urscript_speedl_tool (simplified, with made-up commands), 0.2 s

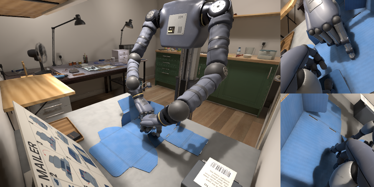R 36 429 627, 0 100 -2, 61 -1 -79, 74, tips 15 -15 122, 15 105 124, 6 43 75, -10 40 66, -22 39 60. L 45 420 519, -10 99 10, 76 14 -64, 11, tips 17 -29 105, 17 -67 108, 6 -43 74, -10 -40 66, -22 -39 59. Base. Camera 440, 0 39 92, 100 0 0

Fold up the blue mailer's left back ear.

right: speedl(in_tool([0.000, 0.000, 0.000, 0.00, 0.00, 0.00]), a=5)
right: rq_move(97)
right: set_thumb([-0.002, 0.002, -0.005])
right: set_index([0.000, 0.000, 0.000])
right: set_middle([0.000, 0.000, 0.000])
right: set_ring([0.000, 0.000, 0.000])
right: set_little([0.000, 0.000, 0.000])
left: speedl(in_tool([-0.001, -0.013, 0.028, 0.00, 0.00, 0.00]), a=5)
left: rq_move(225)
left: set_thumb([0.000, 0.000, 0.000])
left: set_index([0.000, 0.000, 0.000])
left: set_middle([0.000, 0.000, 0.000])
left: set_ring([0.000, 0.000, 0.000])
left: set_little([0.000, 0.000, 0.000])
set_base([0.000, 0.000, 0.00])
